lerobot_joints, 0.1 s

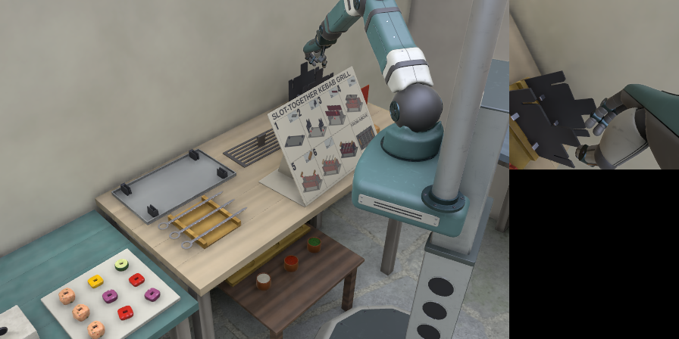R joints 49 56 72 6 -45, 540 -574 202, -14 -48 -86, 97 -26 -2, 26, tips 15 26 124, 22 67 125, 4 67 126. Torso joints 718. Base. Camera -146 1130 1042, 40 -70 -59, -88 -48 -2
{"j1.pos": 49.1, "j2.pos": 56.1, "j3.pos": 71.8, "j4.pos": 6.4, "j5.pos": -44.7, "grip.pos": 27, "thumb_x.pos": 14.8, "thumb_y.pos": 26.1, "thumb_z.pos": 124.2, "index_x.pos": 21.6, "index_y.pos": 67.0, "index_z.pos": 125.1, "middle_x.pos": 3.9, "middle_y.pos": 66.9, "middle_z.pos": 125.7, "t1.pos": 718.4, "forward.pos": 0.0, "left.pos": 0.0, "turn_left.pos": 0.0}

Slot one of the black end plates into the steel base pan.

{"j1.pos": 49.2, "j2.pos": 56.3, "j3.pos": 72.0, "j4.pos": 6.0, "j5.pos": -44.9, "grip.pos": 25, "thumb_x.pos": 14.7, "thumb_y.pos": 27.2, "thumb_z.pos": 124.2, "index_x.pos": 20.8, "index_y.pos": 66.0, "index_z.pos": 125.3, "middle_x.pos": 3.8, "middle_y.pos": 67.0, "middle_z.pos": 125.7, "t1.pos": 718.4, "forward.pos": 0.0, "left.pos": 0.0, "turn_left.pos": 0.0}
